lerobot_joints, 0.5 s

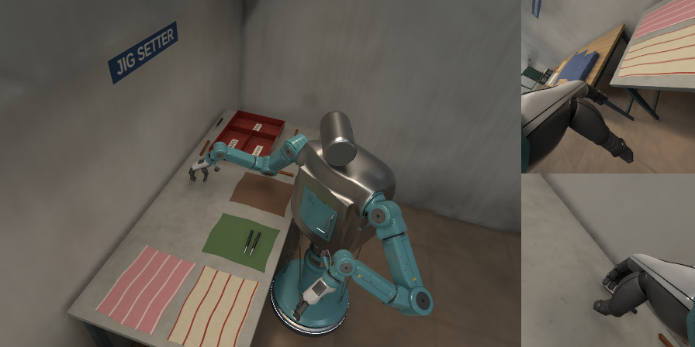R joints 0 33 42 106 24 -81 14, 373 -609 68, 2 -2 -100, 75 -66 3, 35, tips 15 22 125, 21 71 126, 4 72 126. L joints 32 57 -22 139 42 -93 51, 426 271 162, 0 0 -100, -100 -1 0, 96, tips 15 12 123, 21 -106 124, 4 -106 125. Torso joints 295. Base. Camera 974 597 1292, -49 -57 -66, -80 60 6
{"right_j1.pos": 0.3, "right_j2.pos": 32.7, "right_j3.pos": 41.6, "right_j4.pos": 105.9, "right_j5.pos": 24.0, "right_j6.pos": -81.0, "right_j7.pos": 13.6, "right_grip.pos": 36, "right_thumb_x.pos": 15.2, "right_thumb_y.pos": 22.1, "right_thumb_z.pos": 124.8, "right_index_x.pos": 20.9, "right_index_y.pos": 71.4, "right_index_z.pos": 125.5, "right_middle_x.pos": 4.2, "right_middle_y.pos": 71.9, "right_middle_z.pos": 125.8, "left_j1.pos": 31.8, "left_j2.pos": 57.2, "left_j3.pos": -22.4, "left_j4.pos": 138.7, "left_j5.pos": 42.1, "left_j6.pos": -93.3, "left_j7.pos": 50.6, "left_grip.pos": 100, "left_thumb_x.pos": 15.2, "left_thumb_y.pos": 12.0, "left_thumb_z.pos": 123.1, "left_index_x.pos": 21.2, "left_index_y.pos": -105.6, "left_index_z.pos": 124.3, "left_middle_x.pos": 4.1, "left_middle_y.pos": -106.2, "left_middle_z.pos": 125.3, "t1.pos": 294.7, "forward.pos": 0.0, "left.pos": 0.0, "turn_left.pos": 0.0}

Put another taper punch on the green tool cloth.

{"right_j1.pos": 1.2, "right_j2.pos": 39.5, "right_j3.pos": 47.1, "right_j4.pos": 87.9, "right_j5.pos": 32.0, "right_j6.pos": -70.3, "right_j7.pos": 1.8, "right_grip.pos": 36, "right_thumb_x.pos": 15.4, "right_thumb_y.pos": 21.9, "right_thumb_z.pos": 124.8, "right_index_x.pos": 20.9, "right_index_y.pos": 71.0, "right_index_z.pos": 125.5, "right_middle_x.pos": 4.2, "right_middle_y.pos": 72.0, "right_middle_z.pos": 125.7, "left_j1.pos": 31.8, "left_j2.pos": 57.1, "left_j3.pos": -22.5, "left_j4.pos": 138.7, "left_j5.pos": 42.1, "left_j6.pos": -93.4, "left_j7.pos": 50.6, "left_grip.pos": 100, "left_thumb_x.pos": 15.2, "left_thumb_y.pos": 11.9, "left_thumb_z.pos": 123.1, "left_index_x.pos": 21.2, "left_index_y.pos": -105.6, "left_index_z.pos": 124.3, "left_middle_x.pos": 4.1, "left_middle_y.pos": -106.1, "left_middle_z.pos": 125.3, "t1.pos": 294.7, "forward.pos": 0.1, "left.pos": 0.2, "turn_left.pos": 0.0}
